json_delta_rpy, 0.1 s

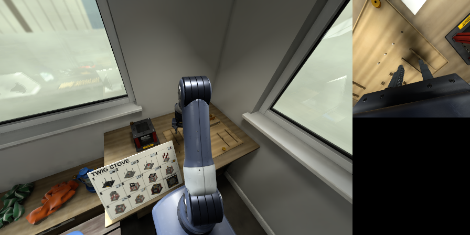R 507 -145 139, 0 1 -100, 52 86 1, 41. Base. Camera 16 118 813, 66 -31 -69, -43 -90 0

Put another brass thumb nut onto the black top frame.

{"arm": {"position": {"x": -13.6, "y": -19.1, "z": -5.8}, "rotation": {"roll": 0.1, "pitch": 0.0, "yaw": 2.1}}}
